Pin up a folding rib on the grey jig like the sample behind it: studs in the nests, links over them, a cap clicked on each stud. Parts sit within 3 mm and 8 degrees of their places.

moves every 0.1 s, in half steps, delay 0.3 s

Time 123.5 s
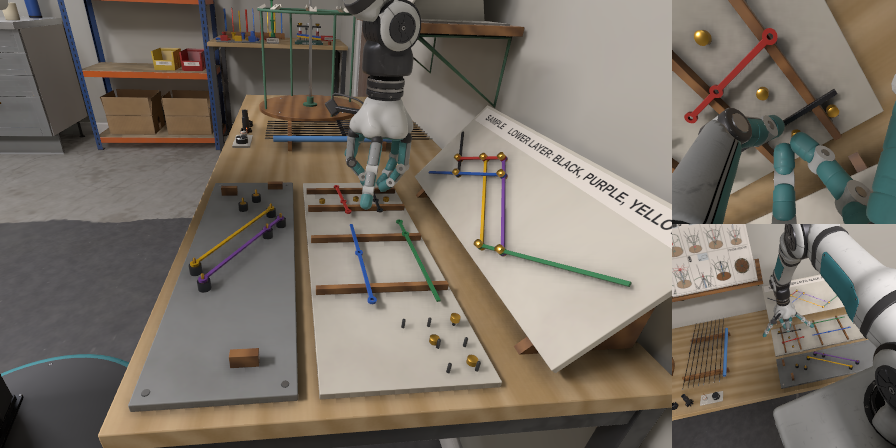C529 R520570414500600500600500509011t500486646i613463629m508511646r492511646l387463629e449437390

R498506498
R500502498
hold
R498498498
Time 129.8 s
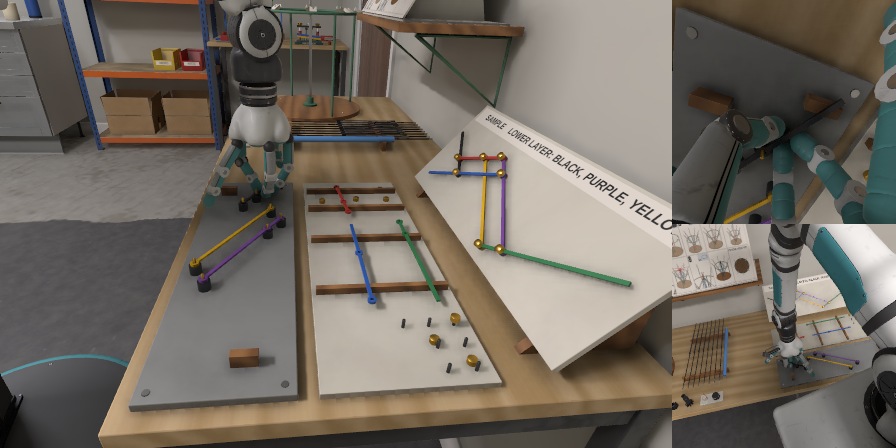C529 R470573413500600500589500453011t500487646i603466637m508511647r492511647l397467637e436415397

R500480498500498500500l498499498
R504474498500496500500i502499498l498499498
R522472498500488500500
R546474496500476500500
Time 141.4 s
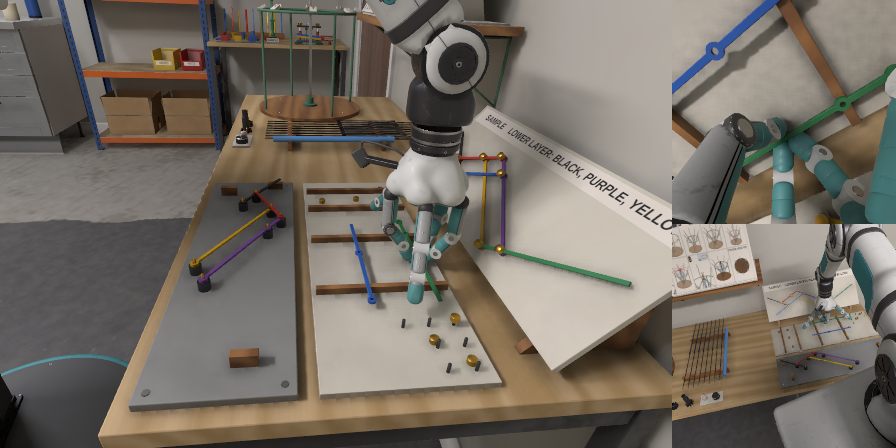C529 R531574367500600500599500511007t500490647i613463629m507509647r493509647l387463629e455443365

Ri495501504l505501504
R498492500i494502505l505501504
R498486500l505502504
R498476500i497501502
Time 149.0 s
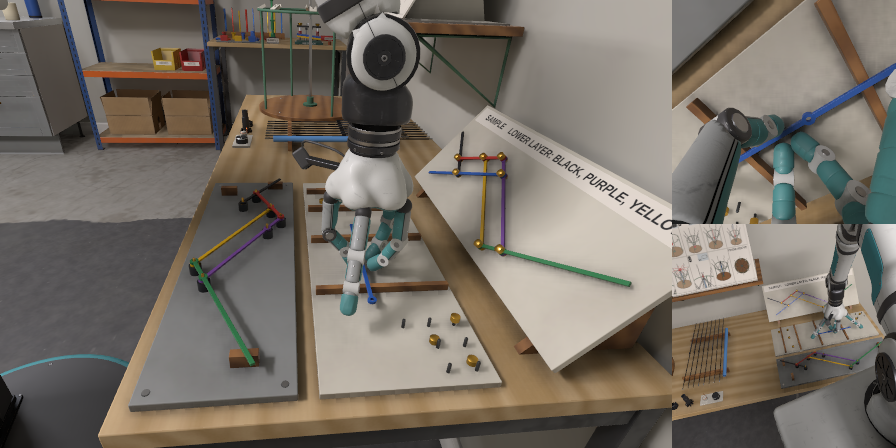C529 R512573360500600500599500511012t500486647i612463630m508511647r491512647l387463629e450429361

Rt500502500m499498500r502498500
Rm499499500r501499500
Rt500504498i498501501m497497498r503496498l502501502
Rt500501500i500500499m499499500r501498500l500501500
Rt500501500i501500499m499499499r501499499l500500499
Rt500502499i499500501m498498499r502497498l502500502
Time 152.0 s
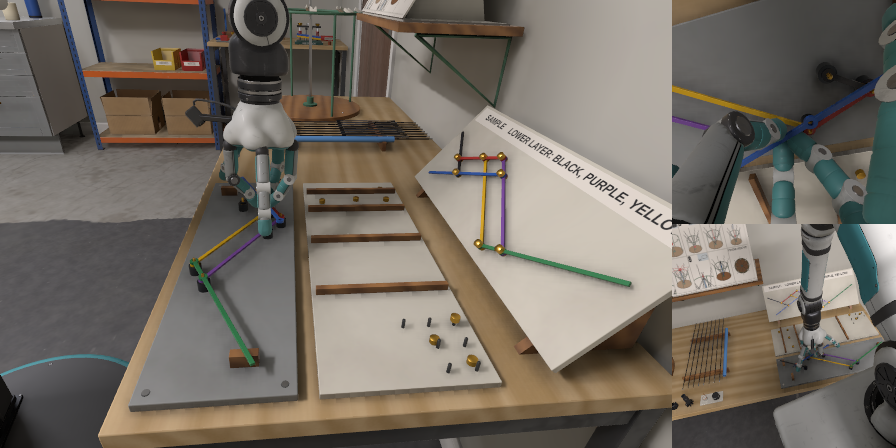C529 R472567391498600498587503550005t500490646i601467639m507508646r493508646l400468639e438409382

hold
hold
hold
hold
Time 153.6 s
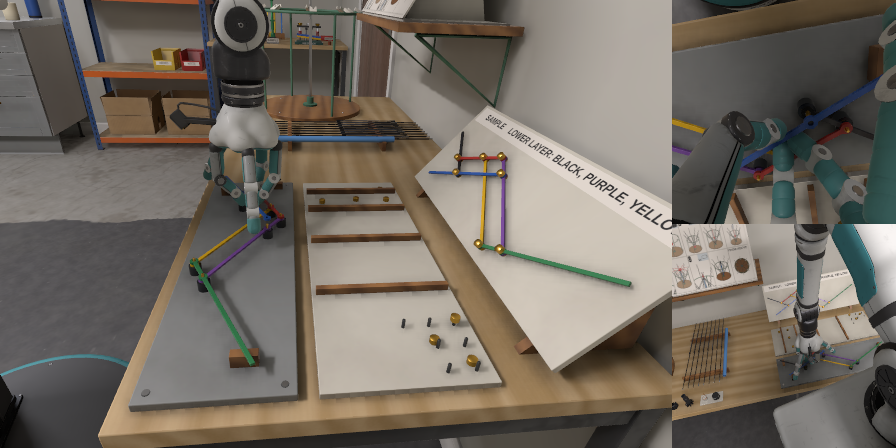C529 R467569395498600501584501554005t500490646i601467639m507508646r493508646l400468639e437410384

R500504498
R500504498
R500506498
R500506498
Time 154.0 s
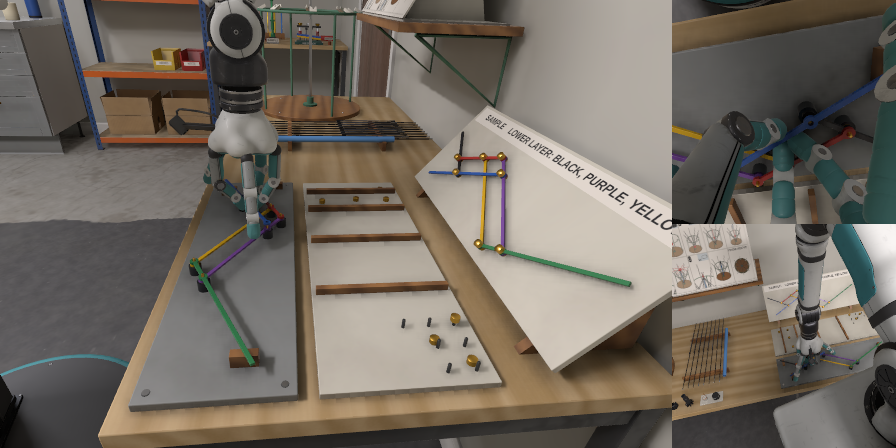C529 R467571395499600502584500554005t500490646i601467639m507508646r493508646l400468639e438411384

R498504498
hold
hold
hold
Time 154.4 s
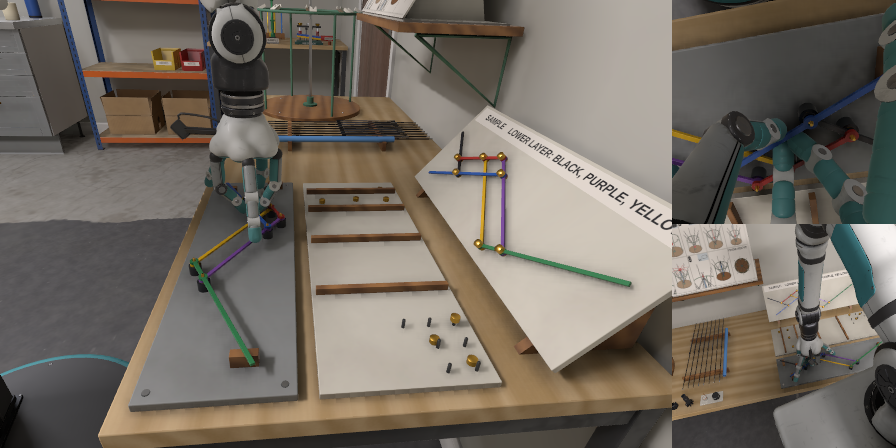C529 R467572395499600502584500554005t500490646i601467639m507508646r493508646l400468639e439412384

Rt500501499m499499499r501499499
Rt500499500m500499500r500499500
Rm500501500r500501500
Rm501501500r500501500
Rt500499500m501502500r499502500
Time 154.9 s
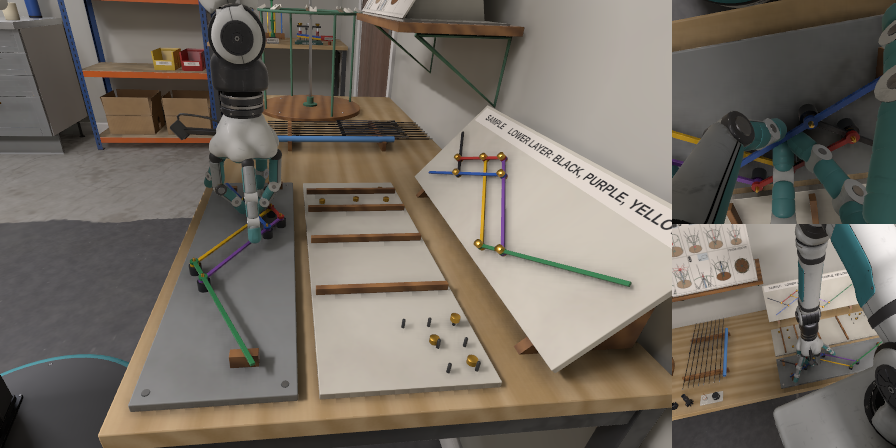C529 R467572394499600502584500554005t500489646i601467639m507508646r493508646l400468639e439412384

hold
R500494498500500498500
R500486500498500498500
R500476498496500498500i503499498l497499498
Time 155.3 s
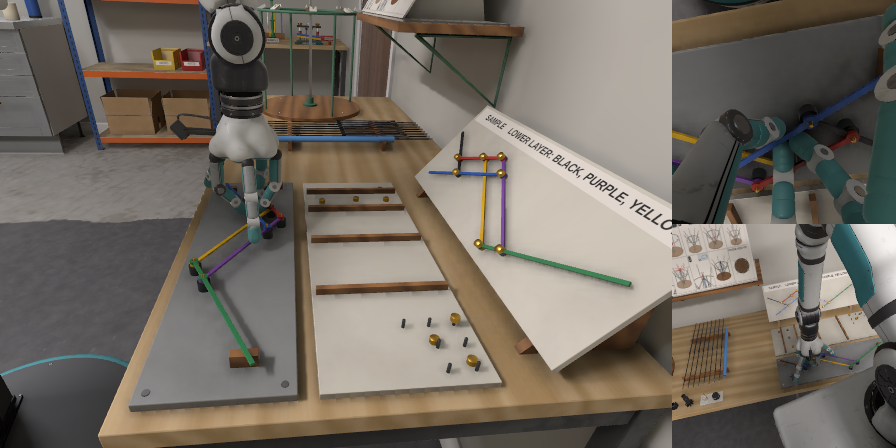C529 R467572394499600502584500554008t500488646i601467639m508510646r492510647l399468639e439412384

R502464496t500499500i507498494m500501500r500501500l492497494
R510460488t500499501i509497493l491497493
R520462480t500499501i508498493l492497493
R518472480i505498495l495498495
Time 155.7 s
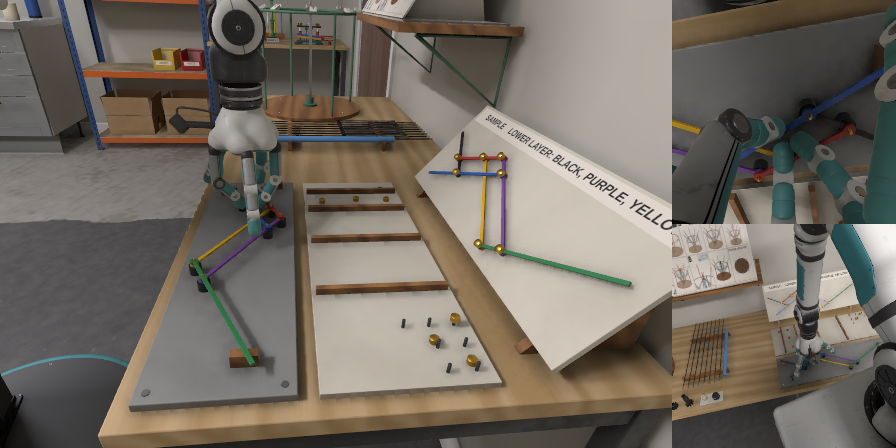C529 R467569394500600500584500554010t500488646i602467638m509510646r492510647l398467638e437410385

R510486490t500499500l497499497
Ri502499498l498499498
Ri502500498
hold
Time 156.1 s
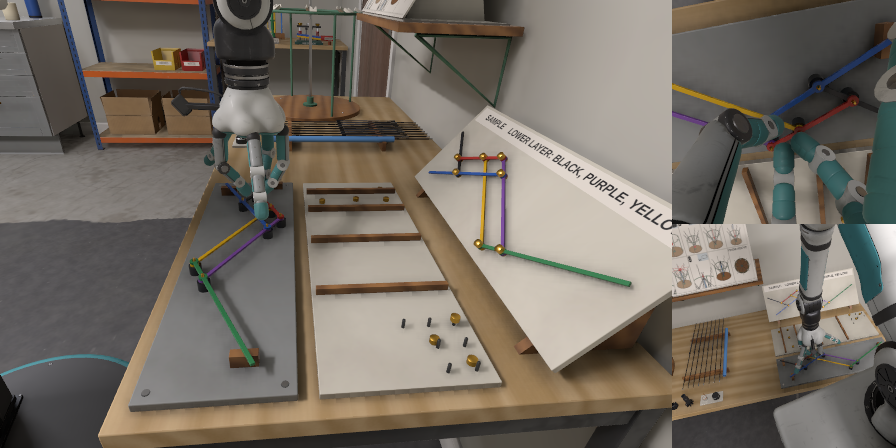C529 R471562391500600500584500554011t500486647i609465633m508511646r492511647l389464631e434405381

R498498498t500496502m502504502r497504502
Rt500478507i502499498m513518507r487518507
Rt500453507m529540507r471540507
Rt500446502m534547502r463552500
Rt500450493i504499496m530542494r471540495
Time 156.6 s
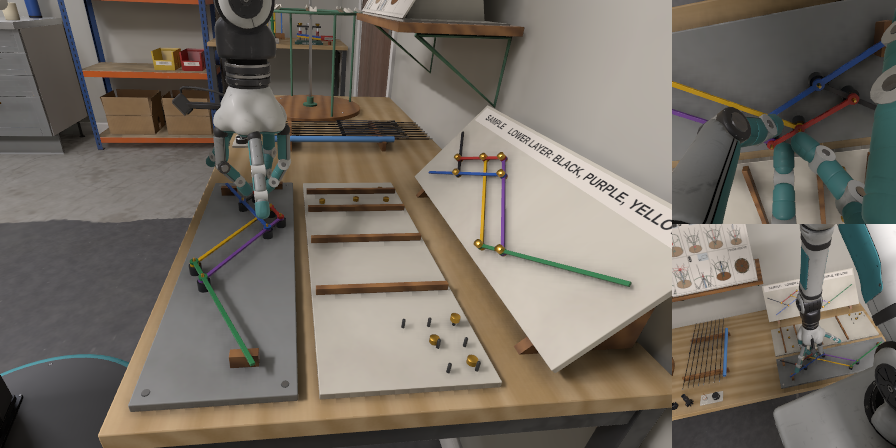C529 R471562391500600500584500554014t500485647i607466635m509512647r491512647l388463629e434405381

Rt500467492m520527492r481526492
hold
hold
hold
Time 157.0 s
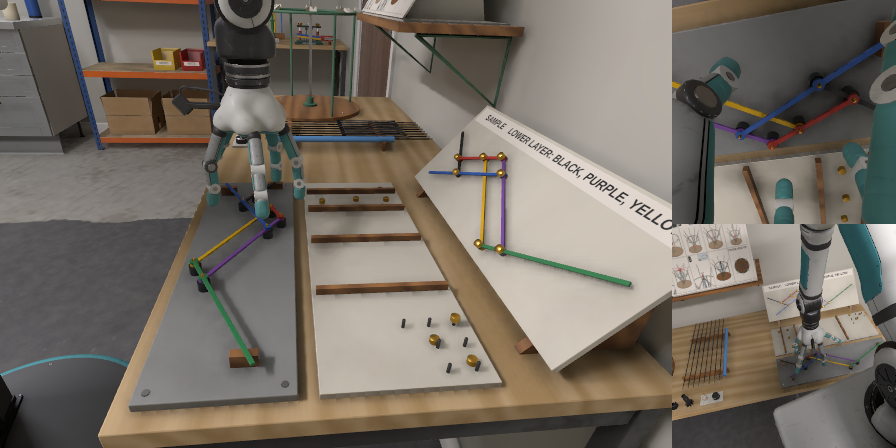C529 R471562391500600500584500554131t500426652i606465635m543559653r456561652l388463629e434405381

R504500494500502500500t500510500i507498494m498498499r501498499
R510500488500504500500t500513500m496495500r504495500
R518500480500508500500t500512500m495493500r505493500
R528500474502512500500t500508499i503499497m494492499r506492499
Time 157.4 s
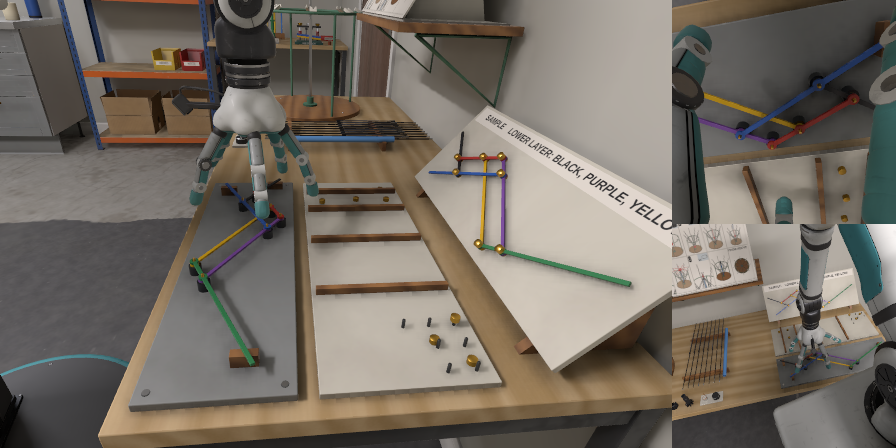C529 R471562391500600500584500554158t500409647i606466635m553572647r448572647l388463629e434405381

R536500466502514500500t500506499m494492499r506492499
R542502460500518500500t500505500m494492500r506492500
R548502456498520498500t500505500m494492500r506492500
R552502452500522498500t500505500m493491500r506491500
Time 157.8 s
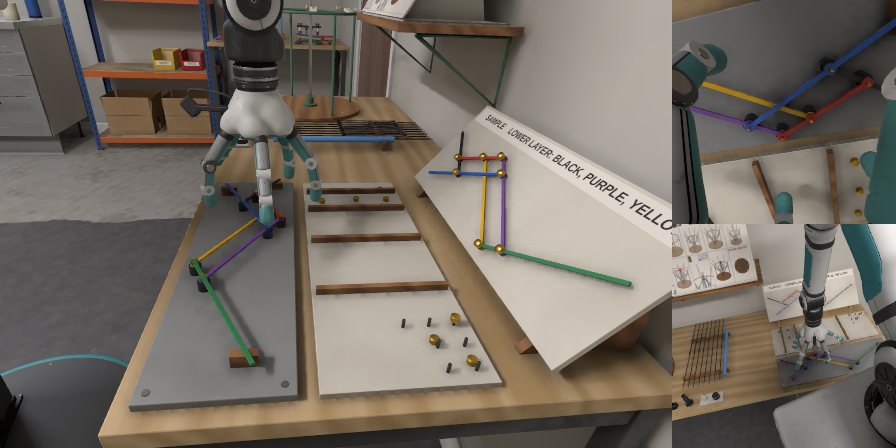C529 R475562388500600500587500549140t500424647i612464630m547564647r453564647l388463629e436406378

R554502448500522500500t500506500m493491500r507491500
R558502446500524500500t500507500m493491500r507491500
R560504444500524500500t500508500m493491500r507491500
R562504444500524498500t500508500m493491500r507491500
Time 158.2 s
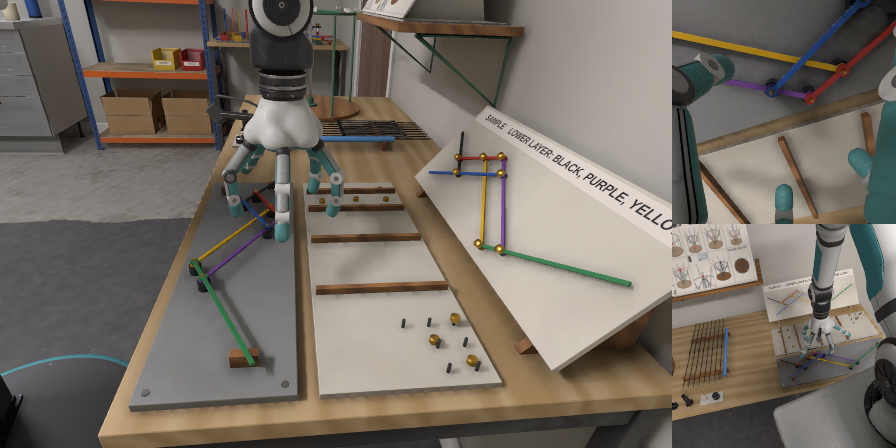C529 R485563379500600500593500536119t500431647i611464631m539554647r461554647l388463629e440409372

R560504446500524498500t500508500m493490500r507491500
R558504446498524500500t500508500m493490497r507490497
R558504446498524500500t500509500m493490492r507490492
R558504448500524498500t500510500m494491489r506491490
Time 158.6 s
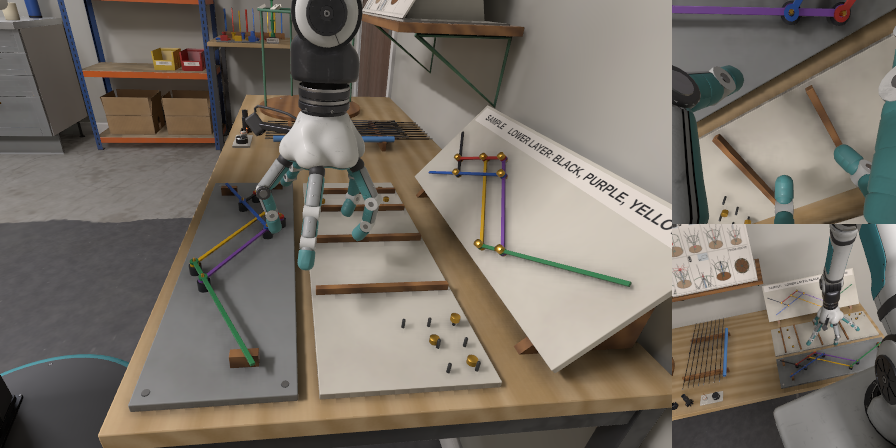C529 R499564367500600500598500519094t500440647i611464631m531543647r469543647l388463629e444415365

R554504450500522498500t500510497m494492489r506492489
R552504452500522500500t500510493m494492493r505492493
R548504456500520500500t500511490m494492497r506492496
R544504460500518498500t500510489m494491499r506491499
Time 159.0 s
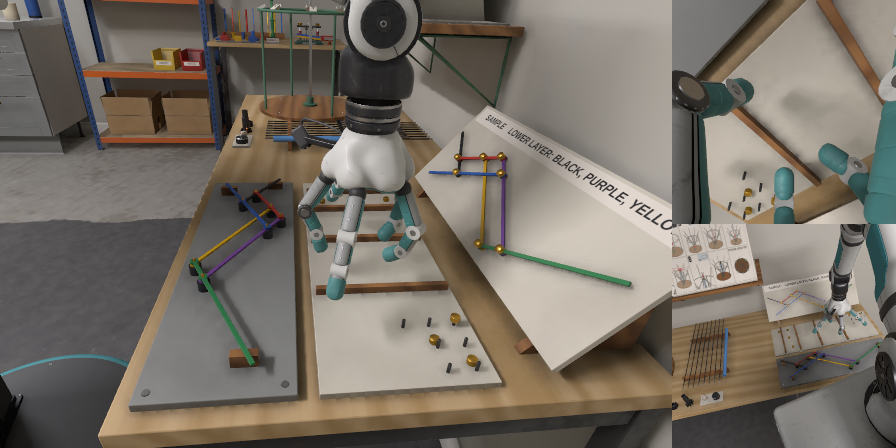C529 R512565355500600500600500500066t500451647i611464631m521530639r478530639l388463629e448423358

R540504464500516498500t500510493m494491500r506491500
R538504466498516498500t500509497m497496500r506492500
R534504468498514500500t500508499m497496500r503496500
R530504474500512500500t500506500m497496500r502497500
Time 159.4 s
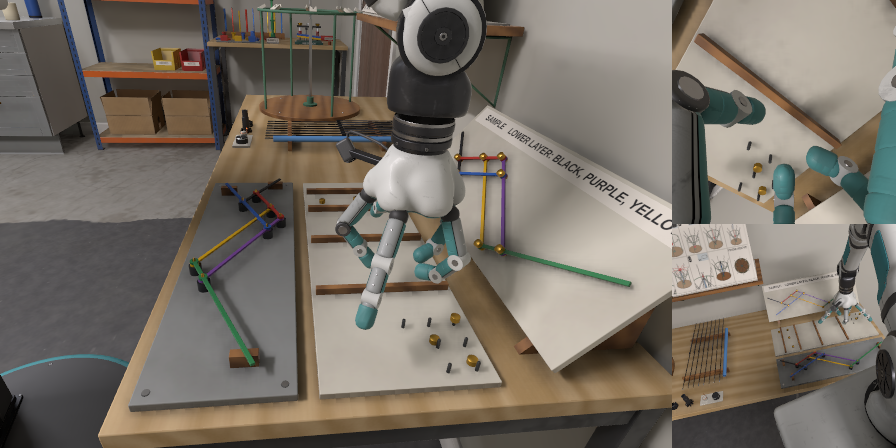C529 R523567346500600500599500485040t500466636i611464631m514520633r485521633l388463629e451432353

R524504476500510498500t500505500m498497500
R520502480500510498500t500506500
R516502484500508500500t500505500
R514502488500506500500t500505500
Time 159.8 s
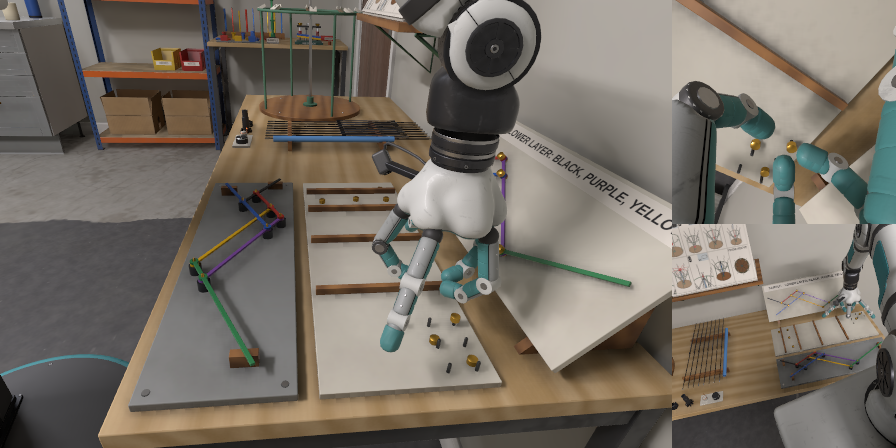C529 R531568339499600500597501474023t500476633i611464631m510514633r490514633l388463629e453441350

R510502490t500501499i501499499m499498499r502498499
R506500492500504498500t500503497i499500500m497496497r503496497l504501503
R504500496t500502500i502499498m499500500r500500499l499500500
R502500498m501501501r499501501
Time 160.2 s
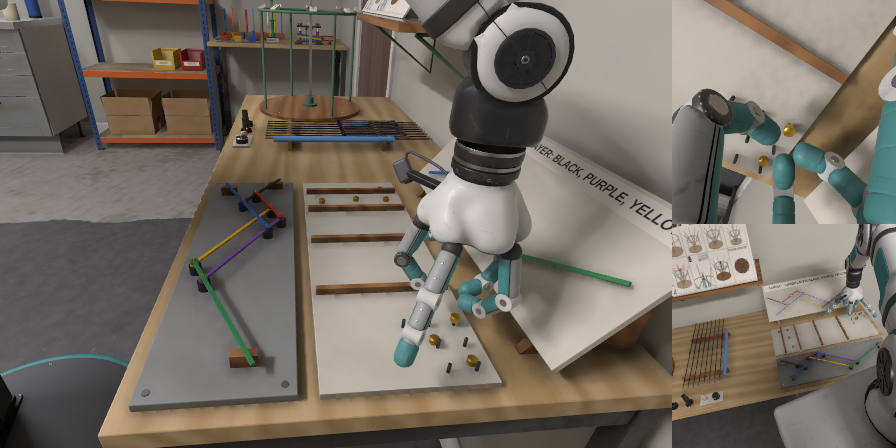C529 R535569335500600500595500468016t500482633i611464631m509513633r491513633l388463629e454446348

R500500498
hold
hold
hold
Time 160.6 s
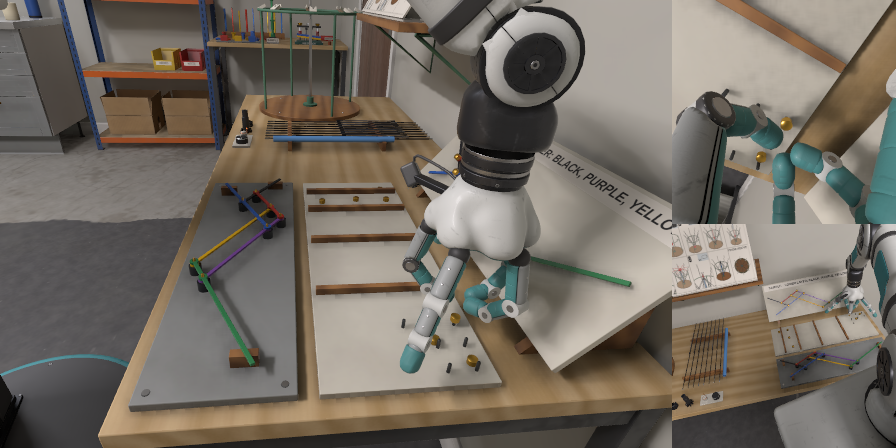C529 R537570334500600500594500467012t500485632i613463629m508511632r492511632l388463629e454448348

hold
hold
R498496502
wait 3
R498510504
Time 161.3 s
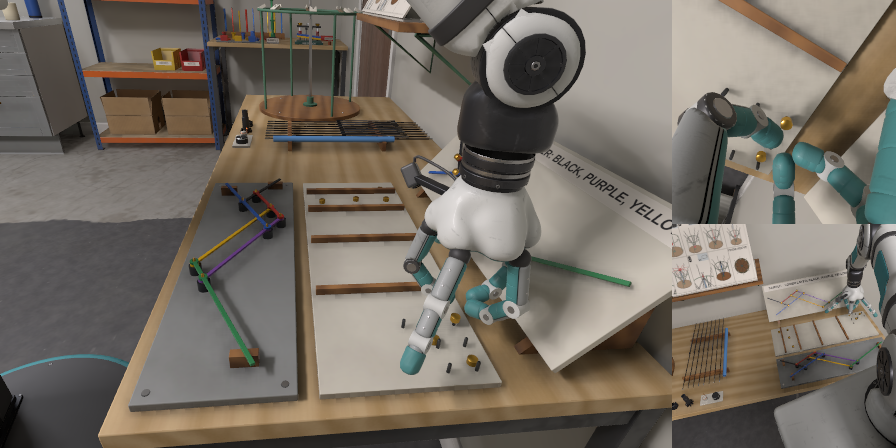C529 R537570334500600500594500467013t500485633i613463629m509512633r491512633l387463629e454448348

R498522506
R496526506
R498520502
R498512500
R498508500
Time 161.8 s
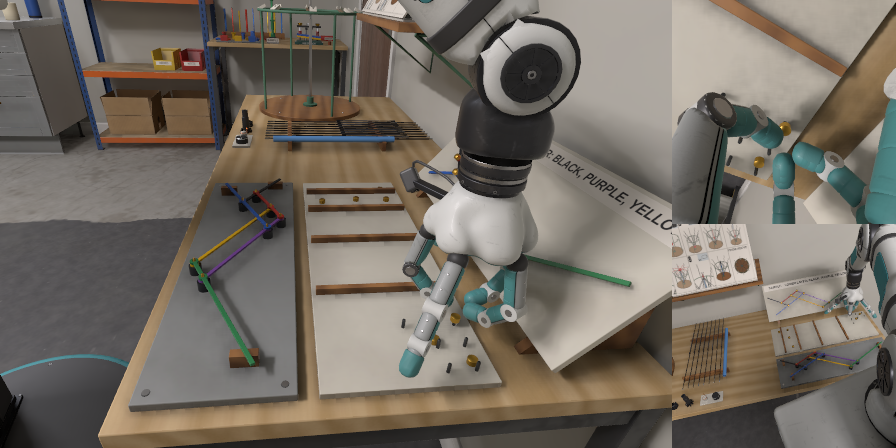C529 R537572334500600500594500467013t500485633i613463629m509512633r491512633l387463629e454450348

hold
hold
Rt500502500m499499500r501498500
Rt500505500m497496500r503496500
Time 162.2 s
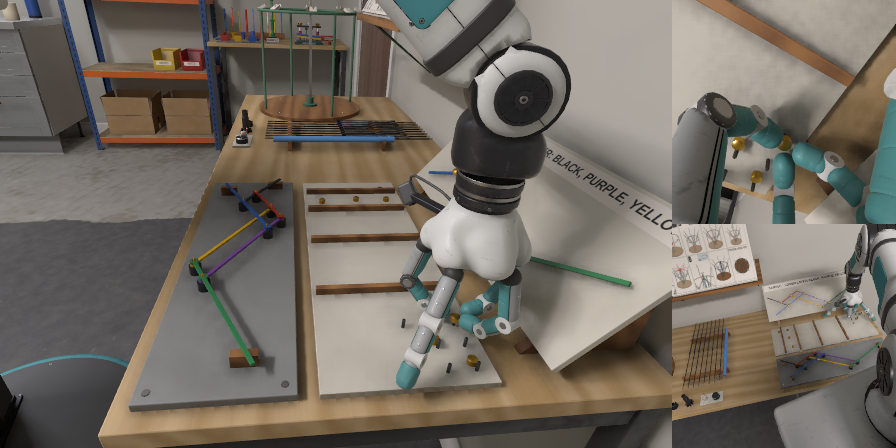C529 R537576335500600500594500467013t500485633i613463629m509512633r491512633l387463629e455453348

Rt500505500r503496500
Rt500505500m497496500r504496500
Rt500501499m499499499r501499499
Rt500502497i498501502m498498497r502498497l504501503
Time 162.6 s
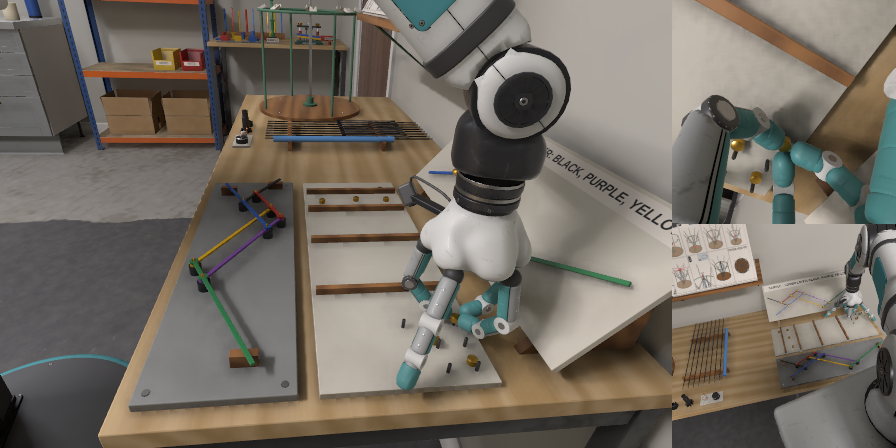C529 R537576335500600500594500467008t500488633i613463629m508510633r493510633l387463629e455453348

Ri496501504l506502505
Rt500502498i495502504l506502505
Rt500501500i496501504m499499499l505501504
Rr502499499l504501504
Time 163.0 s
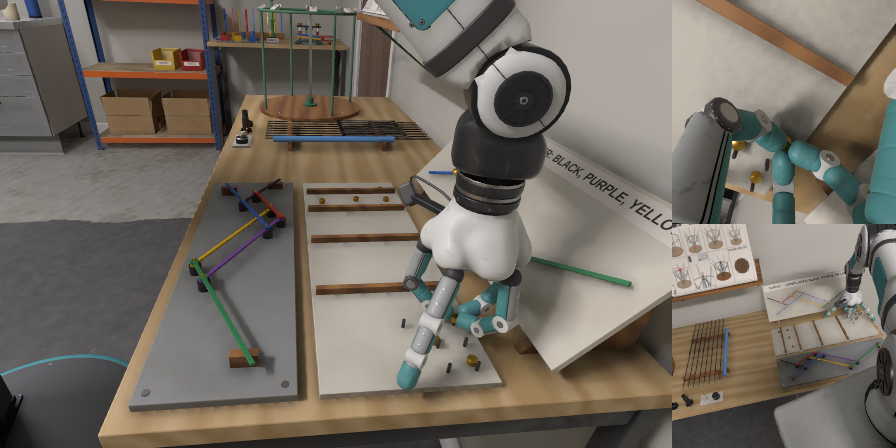C529 R537576335500600500594500467006t500489632i612464630m507509633r493508633l389464631e455453348

Rl504502503
hold
R498494500i499500501l501500500
R498486500l501500501
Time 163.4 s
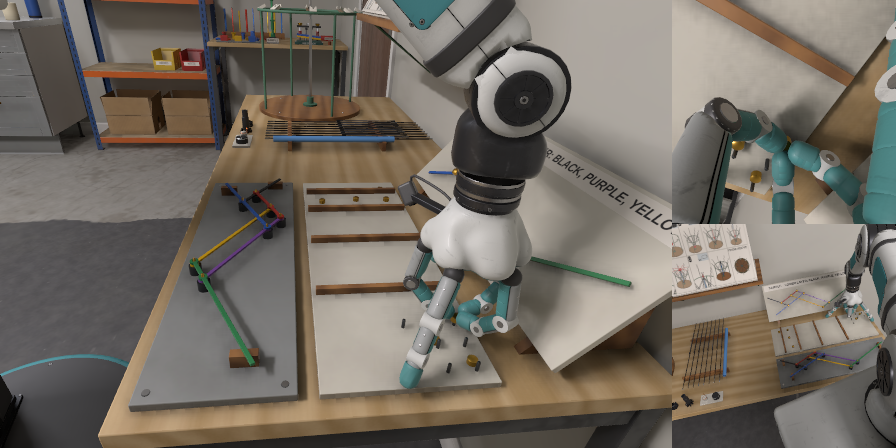C529 R537576335500600500594500467005t500490632i607465635m507509632r493508632l395465636e455453348

R498476500t500501499
R496470500
R494466502500502500500
R488466502500506502500
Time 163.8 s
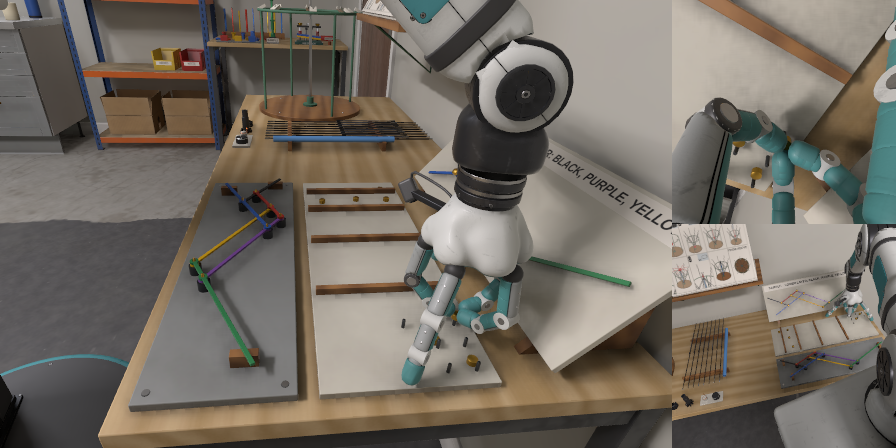C529 R537574335500600500594500467005t500490632i607465635m507509632r493508633l397467637e455452348

R464470506500520502500l500500499
R438478510500534500500
R412486515500548500500l500500499
R390494517500558500500
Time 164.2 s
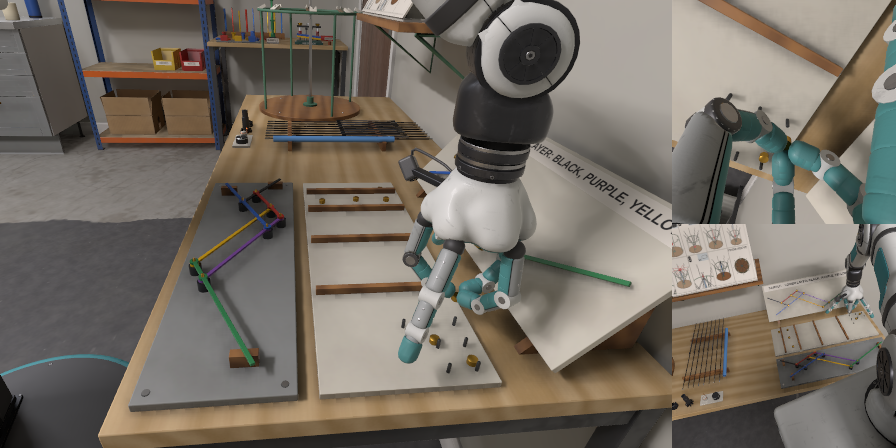C529 R535567335500600500593500463005t500490632i606465635m507509632r493508633l398467638e454446348

R382496519500564500500
R378498519500566500500
R378500521500566502500l500500501
R378500521500566502500
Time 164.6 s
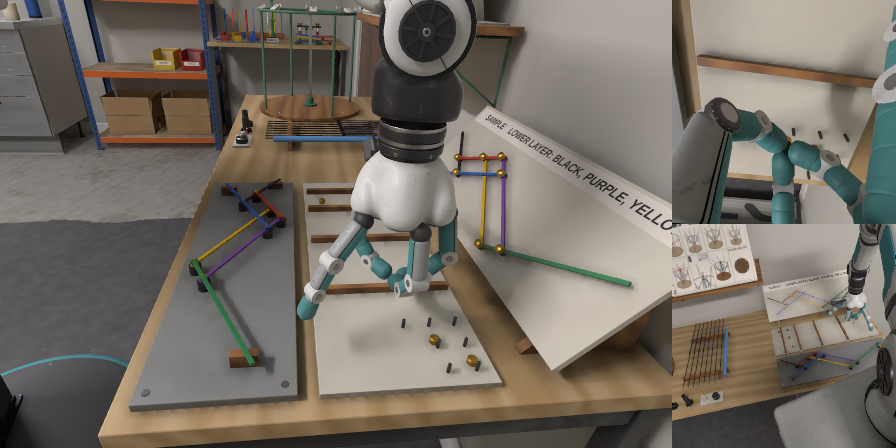C529 R515565338501600500572500431005t500490632i606465635m507509632r493508633l399467638e449428349

R378500519500566502500
R380500519502566502500
R388502517502562500500
R400502515500554500500
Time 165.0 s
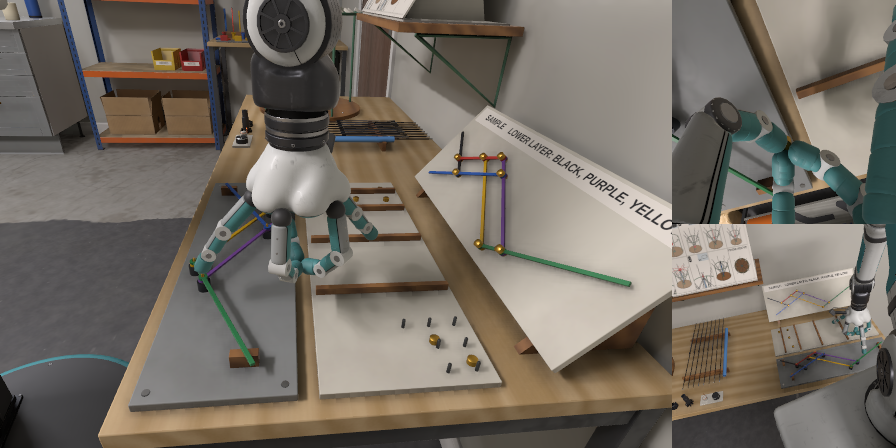C529 R488565343501600500530499405005t500490632i606465635m507509632r493508633l398467638e442414350

R426502511500540502500
R454502508500524502500
R478502504500510502500
hold
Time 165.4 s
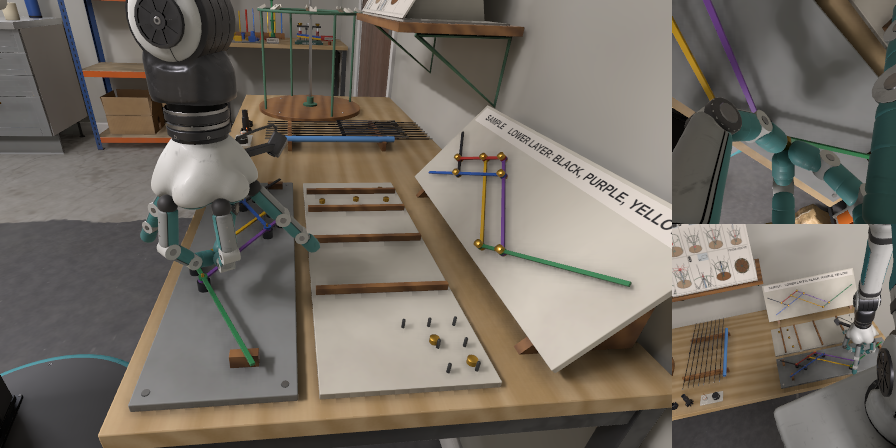C529 R466566346501600500487500401005t500490632i606465635m507509632r493508633l399467638e437406351

hold
R500498498500500500500
hold
hold
R498498500
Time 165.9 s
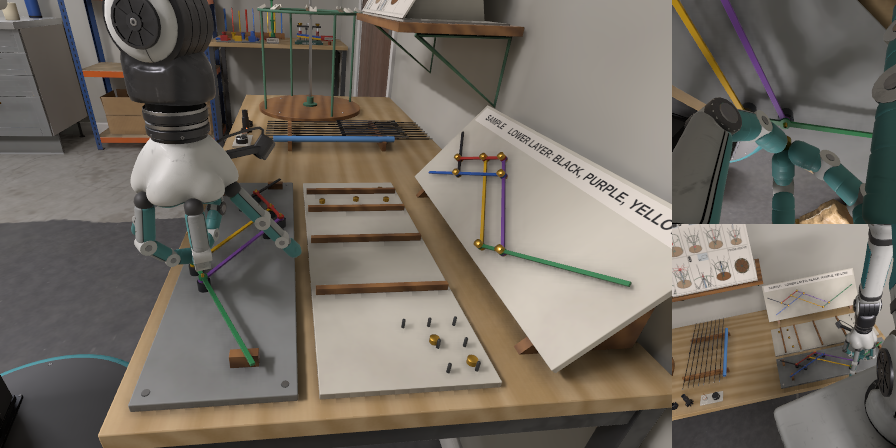C529 R462566347500600500479500402005t500490632i606465635m507509632r493508633l399467639e436405351

hold
R498504500
R498514500
R498520500
R498518500
R498514500
R498510500
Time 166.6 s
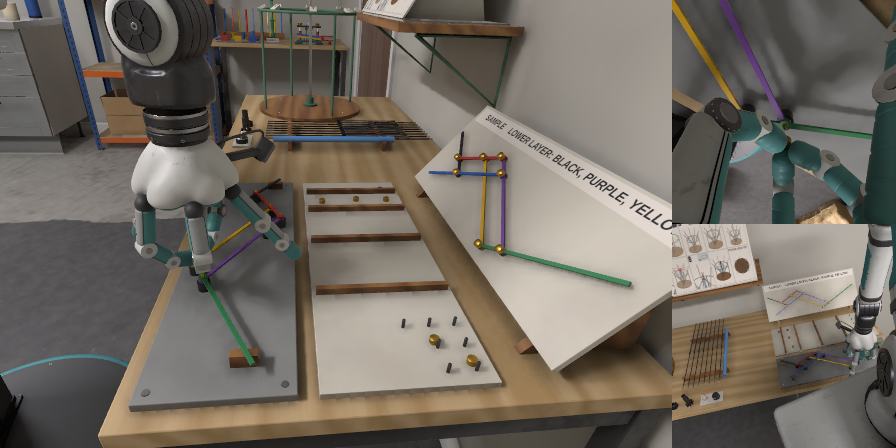C529 R462568347500600500479500402005t500490632i606465635m507509632r493508633l399467639e437406351

R500508500
R500510500
R498512498
R498516500r501499499
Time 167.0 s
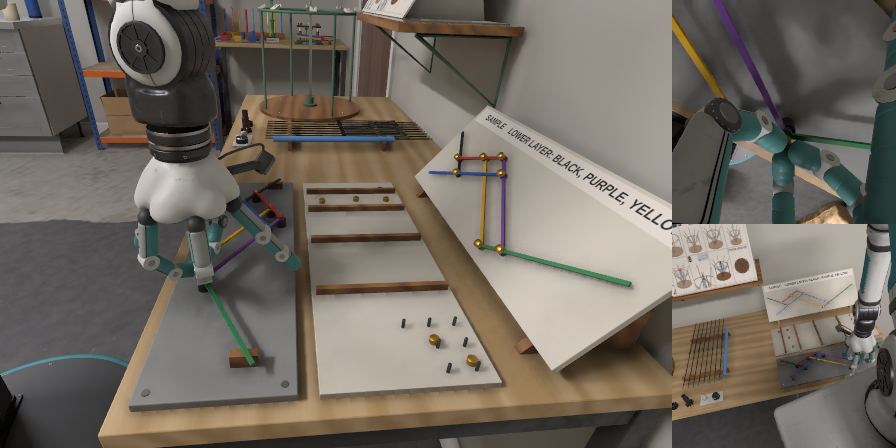C529 R462571347500600500479500402005t500490632i606465635m507509632r493508633l399467639e439409351

R498518500
hold
hold
R496502500
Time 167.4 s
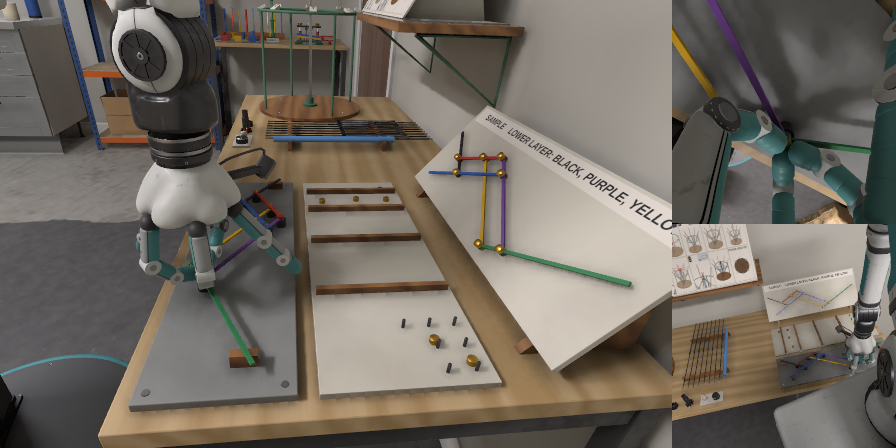C529 R462573347500600500479500402006t500489631i606465635m507509631r493508631l399467639e440411351

R496494500
R496494500t500500499m499500500r501500500
Rm500500499r500500499
Rt500499499m501501499r499501499
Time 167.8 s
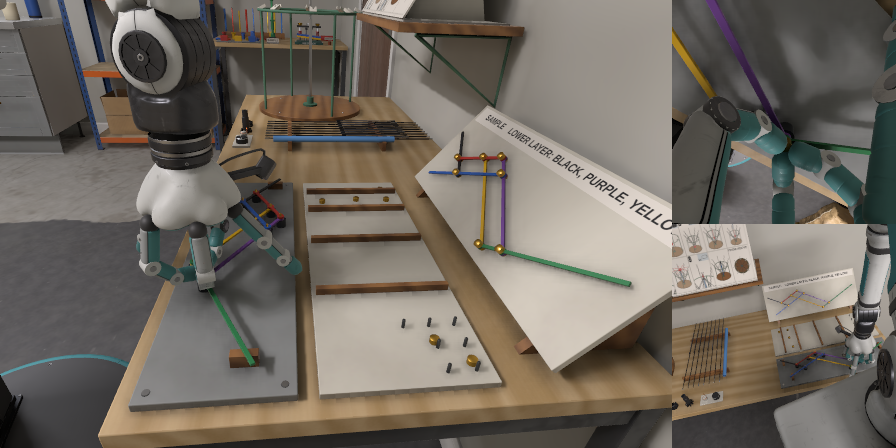C529 R462573347500600500479500402006t500489631i606465635m507509631r493508631l399467639e440411351

Rt500498499
Rt500498500r499502500
hold
R500494500r500501500
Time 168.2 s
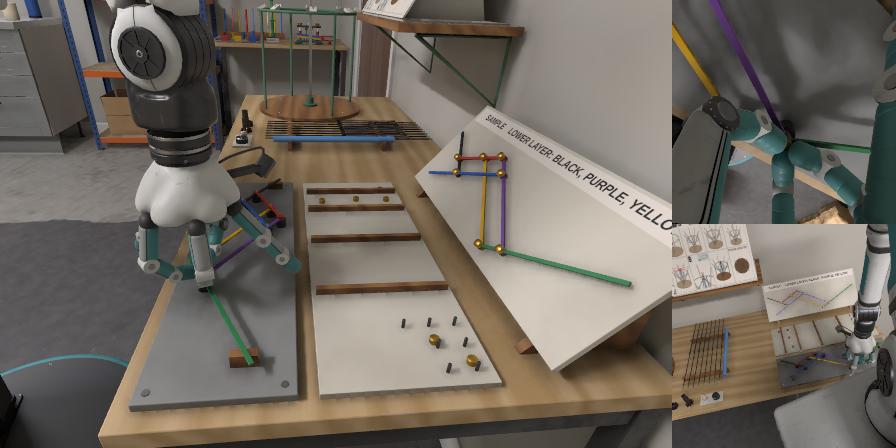C529 R462572347500600500479500402006t500489631i606465635m508509631r493508631l399467639e440410351

R500488500t500499501i503499497m500502501r499501501l495498496
R502484498500502500500t500498501i505499496r499502501l492497493
R510482496500506498500t500498501m501502501l491497493
R536482488500516498500t500499501m501501501l493498494
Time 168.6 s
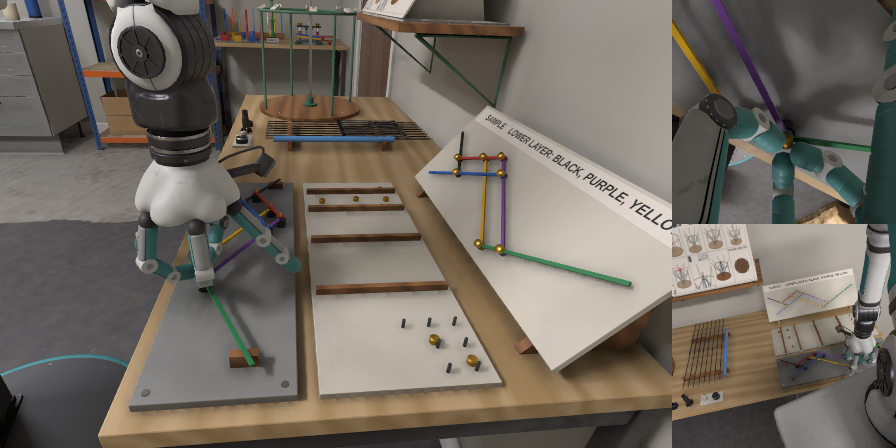C529 R462572347500600500479500402009t500487631i606465635m508510631r492510631l399467639e440410351

R564486480500528500500t500499501i504499496
R594492473500540500500i503499497l499500499
R616496467500550500500i503499497
R626498465500554500500
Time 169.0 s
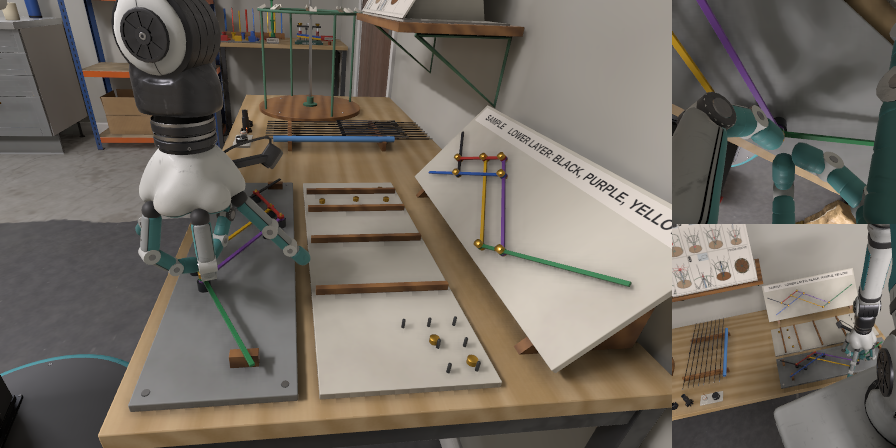C529 R465568346501600500474500404013t500485632i610464632m509512632r491512632l389464630e438408351

R628498465500556500500i504499496l496499496
R628502465500556498500i503499497
R626506465500554498500
R618510467500552498500
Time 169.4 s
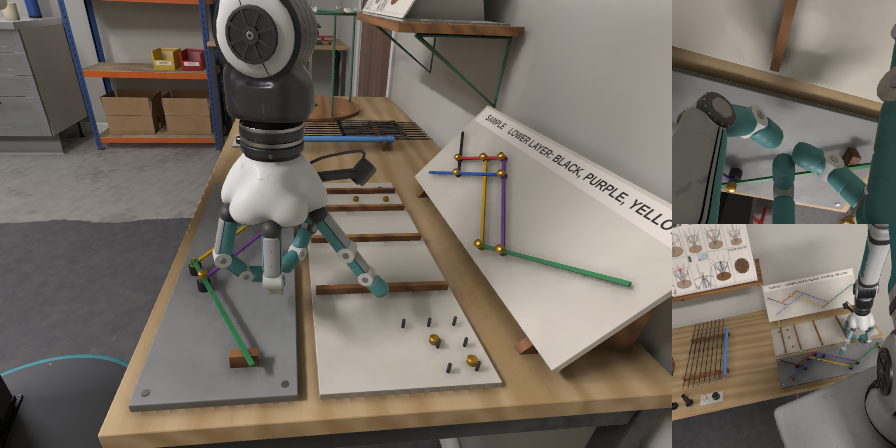C529 R489567339500600500442500419014t500485632i611464631m509512632r491512632l390464632e442415348

R606512471500546498500
R578512479498534498500
R548508486498520498500
R522502494500510498500
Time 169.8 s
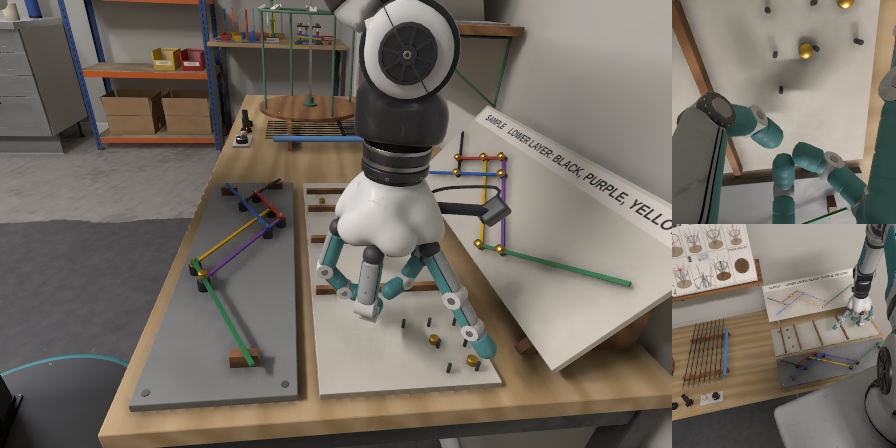C529 R517569332499600500414500449014t500485632i611464631m509512632r491512632l390464631e450431346

hold
hold
hold
R500510498
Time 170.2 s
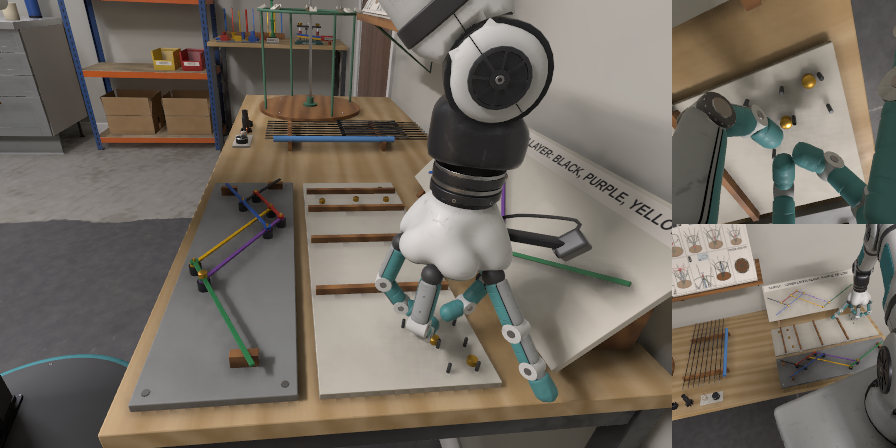C529 R529571329499600500406499465014t500485632i611464631m509512632r491512632l390464631e453443345

R500522496
R498526496
R498520498
R498512500
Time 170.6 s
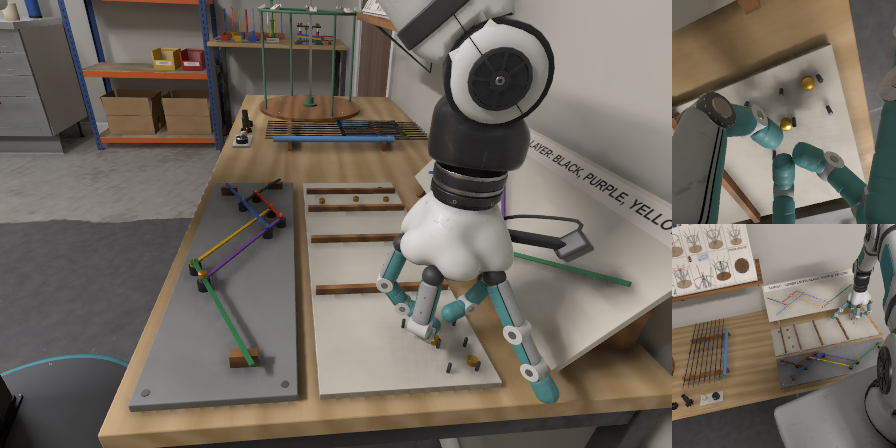C529 R529572328500600500406500465014t500485632i611464631m509512632r491512632l390464631e453444344

R500504502
R498502502
hold
hold
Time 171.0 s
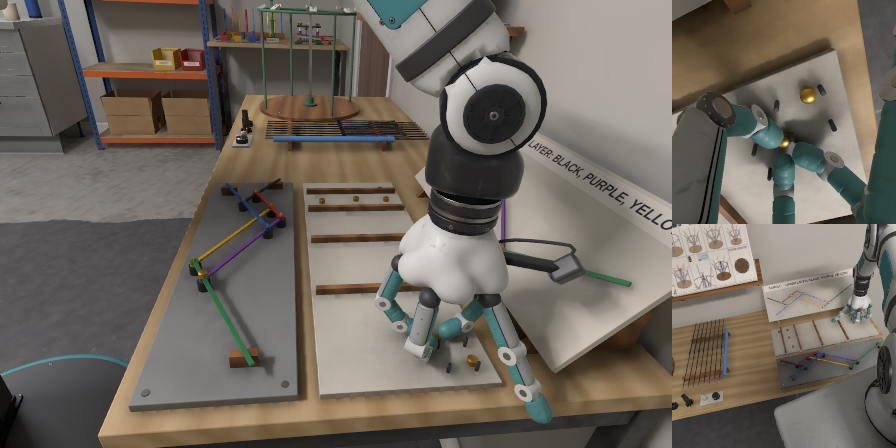C529 R529577328500600500406500465014t500485632i611464631m509512632r491512632l390464631e453448344

Rt500501500i502499498m499499500r501499500l498499498
Rt500505500m497497500r503497500
Rm497496500
Rt500505500i501500499m497496500r503496500
Rt500499500m499500500r503496500
